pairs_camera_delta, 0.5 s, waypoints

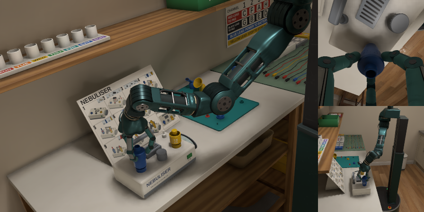R -72 159 1165, 13 88 46, 69 26 -68, 45, tips 0 -32 152, 27 15 152, -27 15 152. Base. Camera 827, -13 -88 -47

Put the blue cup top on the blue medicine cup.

position x=+0 y=+1 z=+1 rotation rx=+5.5 ry=+37.0 rz=+19.5 grip=+3 thumb thumb_x=+0 thumb_y=-2 thumb_z=+0 index index_x=+1 index_y=+1 index_z=+0 middle middle_x=-1 middle_y=+0 middle_z=+0 | base forward=+0 left=+0 turn_left=+0.0
